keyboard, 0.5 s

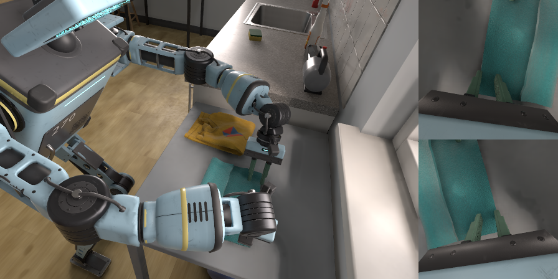R 146 619 341, 12 93 35, 95 0 -32, 28. L 196 619 516, -12 93 -36, -95 0 31, 28. Base. Camera 1437, 5 67 74, 100 -8 0

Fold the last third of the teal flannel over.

R> a2 w1 x10 L> a2 w1 x10
